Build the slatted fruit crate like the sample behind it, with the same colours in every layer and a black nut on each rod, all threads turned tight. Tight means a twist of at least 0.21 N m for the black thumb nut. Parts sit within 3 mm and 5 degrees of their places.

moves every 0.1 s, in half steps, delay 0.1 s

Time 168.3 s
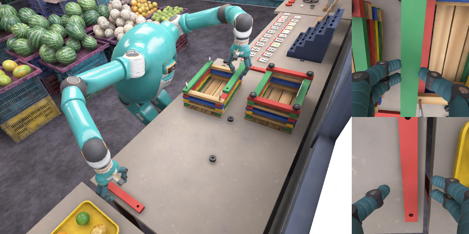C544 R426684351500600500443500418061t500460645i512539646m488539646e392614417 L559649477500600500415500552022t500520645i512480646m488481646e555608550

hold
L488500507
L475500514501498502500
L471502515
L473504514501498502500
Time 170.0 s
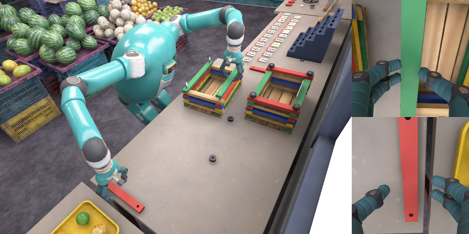C544 R426684351500600500443500418061t500460645i512539646m488539646e392614417 L552658481499600501414499551022t500520645i512480646m488481646e558611554

L500500500
hold
L500502500
L500514500499500498500
L500528500496500495500
L500530500
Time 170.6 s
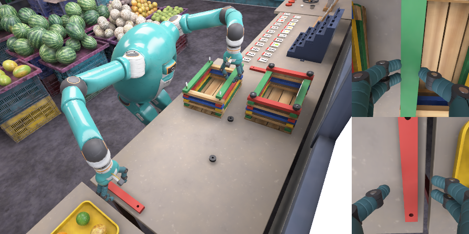C544 R426684351500600500443500418061t500460645i512539646m488539646e392614417 L552661481500600500414500551022t500520645i512480646m488481646e559613555

L500522500
L498512501
hold
hold
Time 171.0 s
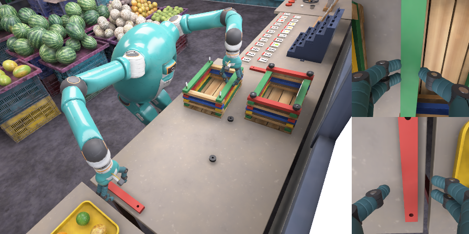C544 R426684351500600500443500418061t500460645i512539646m488539646e392614417 L552665481501600499414502551022t500520645i512480646m488481646e560615555

hold
R504522502500502500500t500508500i500492500m500492500 Lt500491497i500508498m500508498
R505542504t500512500i500488500m500488500 L502500499t500500501i500501500m500501500
R502540503500502500500t500512500i500488500m500488500 L502498499t500501500i500499500m500499500
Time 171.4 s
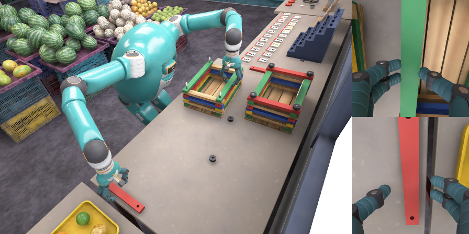C544 R427687352500600500442500419054t500464645i512535646m488535646e392614416 L552665481501600499414501551023t500520645i512480646m488480647e560615555

R501526502t500512500i500488500m500488500 L500494500t500502500i500497500m500497500
Rt500512500i500488500m500488500 L501476502t500503499i500496500m500496500
R500502500t500504499i500497499m500497499 L508454507500494500500t500508500i500492500m500491500
Rt500512496i500490497m500490497 L529450525500480500500t500516500i500485500m500484500
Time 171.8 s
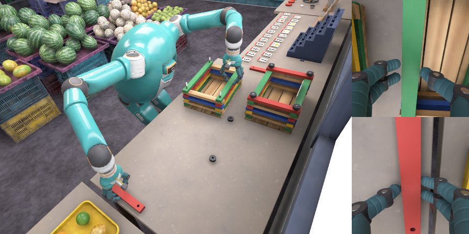C544 R427692352500600500441500419026t500478645i512522647m488521647e393614416 L552661481501600499414501551030t500524645i512477647m488477647e559613555

Rt500521491i500483494m500484494 L554456547500466500500t500515500i500486500
Rt500526488i500479493m500479493 L569468560500456500500i500490500m500490500
Rt500525488m500480493 L573476562500454500500
Rt500525488 L573482562500454500500
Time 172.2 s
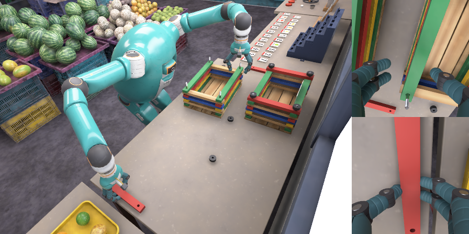C544 R427692352500600500441500419022t500481644i512520646m488520646e393614416 L564652491501600499403501526059t500539645i512463647m488462647e561609564

L573484562500452500500
Rt500524489 L573490562500452500500e507490548
R500496500t500523490i500481493m500481493 L572498564500454500500
R501480502 L569516560500456500500
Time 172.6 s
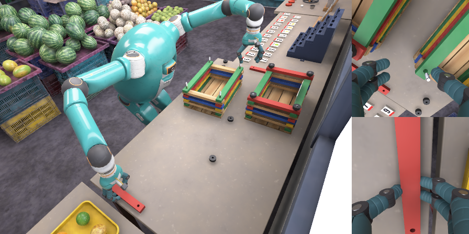C544 R427691352500600500441500419022t500481644i512520646m488520646e393614416 L582650507501600499401501486061t500540645i512462647m488461647e564608578

R505460506 L568538559501456502500
R525448523 L564554557501458502500
R547446545 L560560555502460499500
R560456562e481498515 L561564554502460499500
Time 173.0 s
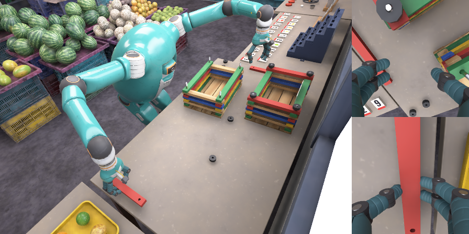C544 R431683356500600500441500419022t500481644i512520646m488520646e391613417 L595658518500600500409500458061t500540645i512462647m488461647e565611585

R566468573500498500500e485502509 L561564554500462500500
R570474575e494498505 L560564552499462498500
R571474576500498500500e500498500 L560560552500462497500
R568474579 L555558549502464499500
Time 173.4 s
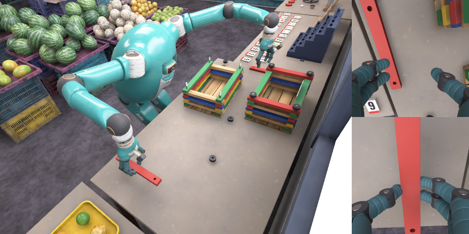C544 R445675371500600499442499418022t500481644i512520646m488520646e388613420 L608672529500600500425500433061t500540645i512462647m488461647e567618591

R568474576502498499500 L546548540500470500500
R567476577 L533536530500478500500
R565474578502498499500 L520520520499486498500
R564474580502496499500t500522490i500482493m500482493e527502482 L509510508
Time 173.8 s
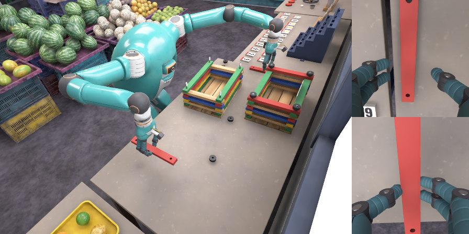C544 R460670389500600499443499418022t500481644i512520646m488520646e391612418 L618682537499600500441500419061t500540645i512462647m488461647e567623593

R565474581e536502478
R565474578e546498475 L500500500502500499500
R564474580 L500498500
R563474582502498499500
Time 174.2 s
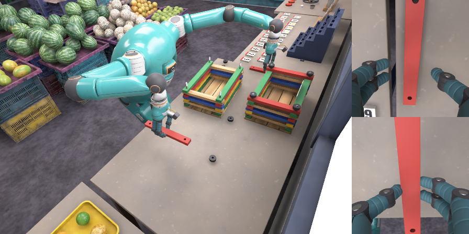C544 R474664406500600500445500417022t500481644i512520646m488520646e399612413 L618683538500600500442500419061t500540645i512462647m488461647e568624593

R562474584
R561474582500498500500
R559474583500498500500
R559474583
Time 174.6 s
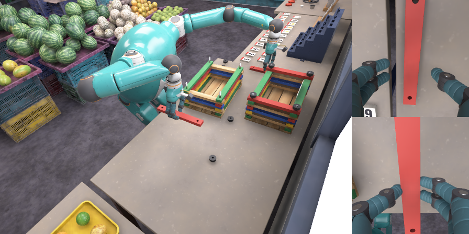C544 R487658425500600499446499416022t500481644i512520646m488520646e413609408 L618682538500600500442501419061t500540645i512462647m488461647e568624593

R559474583502498499500
R557474585502496499500e596480500
R555474584e594476508
R551478579e589476515
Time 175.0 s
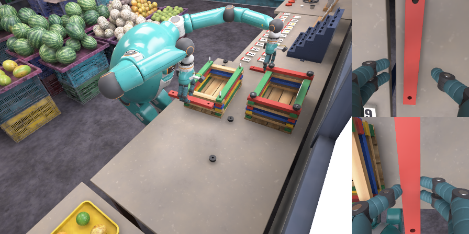C544 R500652443500600499448500415022t500481644i512520646m488520646e434606406 L618682538500600500442501419061t500540645i512462647m488461647e567624593

R545482569
R532486548500498500500
R519494531
R508498514
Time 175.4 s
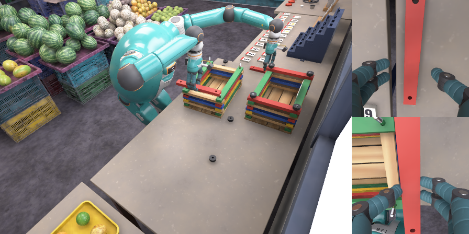C544 R508649457500600499449499414022t500481644i512520646m488520646e451602410 L618682538500600500442500419061t500540645i512462647m488461647e568624593

R502498503502500499500
R500500500
hold
hold
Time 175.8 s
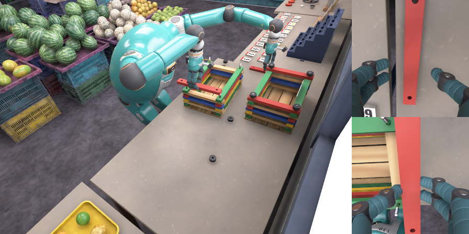C544 R509649458500600500449500414022t500481644i512520646m488520646e453602410 L618682538500600500442500419061t500540645i512462647m488461647e568624593

hold
R509500511
R518502524
R523506530
R520508530
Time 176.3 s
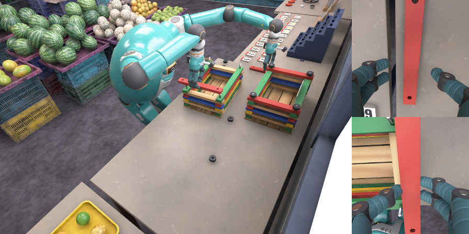C544 R511649460500600500449500414022t500481644i512520646m488520646e456601411 L618682538500600500442500419061t500540645i512462647m488461647e568624593

R513508520
R507510510
R502512503
R500512500
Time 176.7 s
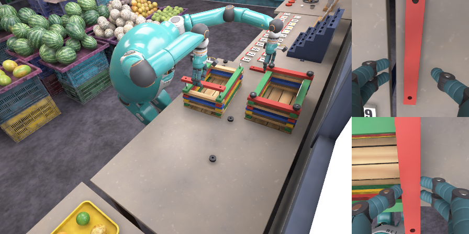C544 R514651465500600500449500414022t500481644i512520646m488520646e462602413 L618682538500600500442500419061t500540645i512462647m488461647e568624593

R500514500
R500518500
R499522498
R499524498
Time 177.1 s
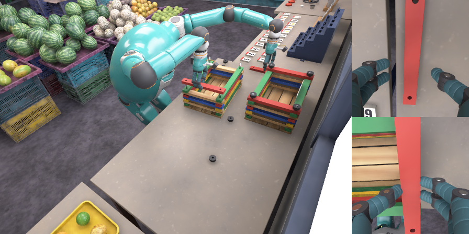C544 R514654465500600500449500414022t500481644i512520646m488520646e462603412 L618682538500600500442500419061t500540645i512462647m488461647e568624593

R500522500e499502498
R498520501
R498512501
R500504500
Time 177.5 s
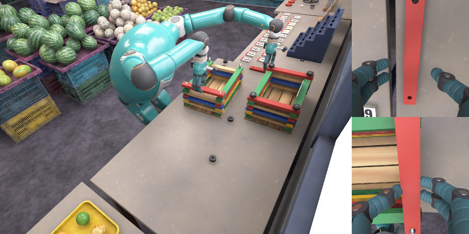C544 R514659465500600500449500414022t500481644i512520646m488520646e462604412 L618682538500600500442500419061t500540645i512462647m488461647e568624593

hold
hold
R502510499498500501500
R502518499497500502500
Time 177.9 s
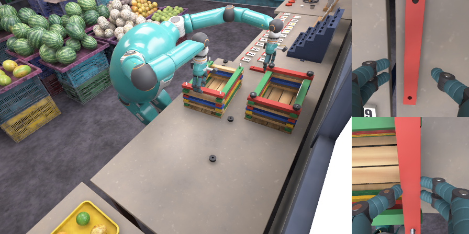C544 R514660465500600500449500414022t500481644i512520646m488520646e462604412 L618682538500600500442500419061t500540645i512462647m488461647e568624593

R501514502
hold
hold
hold
R500500500t500511496i500490497m500490497 L500524497t500492501i500508500m500508500
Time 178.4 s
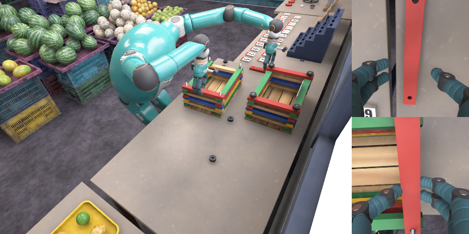C544 R514662465499600498449498414022t500481644i512520646m488520646e463605412 L618682538500600500442500419061t500540645i512462647m488461647e568624593

Rt500499500i500499500m500499500 L499544496t500488501i500512500m500512500
R502498499t500499500i500501500m500501500 L500542497t500488500i500512500m500512500
R500494500t500498500i500503500m500503500 L500526500t500487500i500513500m500513500
R500480500t500497500i500504500m500504500 L500512500
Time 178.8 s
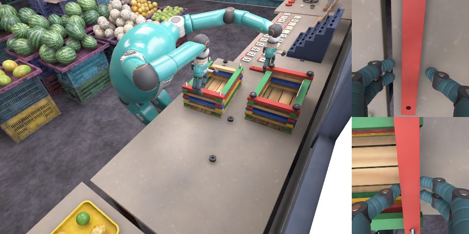C544 R514662465499600498449498414025t500478645i512521646m488521646e463605412 L618689538500600500442501419042t500530646i512471647m488471647e568627593

R497462500t500492500i500508500m500508500 Lt500491497i500506498m500507498
R489442499502500499500t500483500i500516500m500516500 Lt500496500i500503500m500504500
R479430496 Lt500494498i500505498m500505498
R474434495502500499500t500490500i500510500m500510500 Lt500486495i500512496m500512496
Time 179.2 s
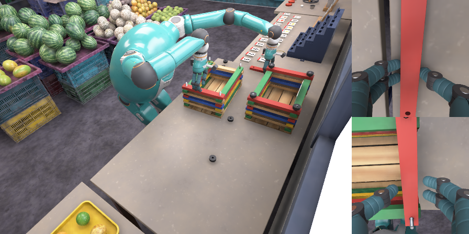C544 R513654465499600499449499414042t500470645i512529646m488529646e462602412 L618691538500600500442500419025t500521645i512479646m488479647e568628593

R474448495e470476500 Lt500477490i500519493m500519493
R479464496 Lt500477489
R486478498 Lt500478490
R494490499 Li500517494m500517494
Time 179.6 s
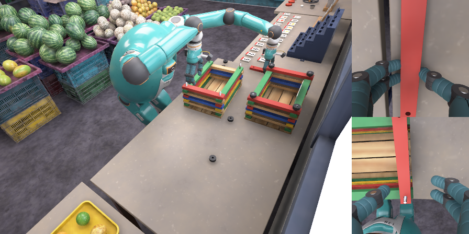C544 R508642464500600500449500414061t500461645i512538646m488538646e456598412 L618691538500600500442500419022t500520645i512480646m488481646e568628593

L500496500t500479491
R500500500 L499480498m500516494
L494462499
L475444497
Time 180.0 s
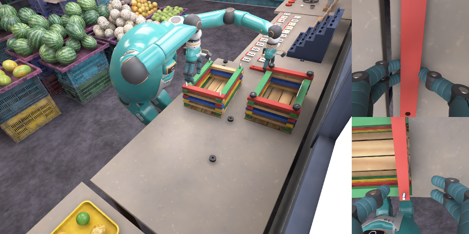C544 R507641464500600500449500414061t500460645i512539646m488538646e455597412 L618689538500600500442500419022t500520645i512480646m488480646e568627593

L452434494498498501500t500480491
L433438491
L419450489501496502500e489464531
L413454489501496502500e488462530
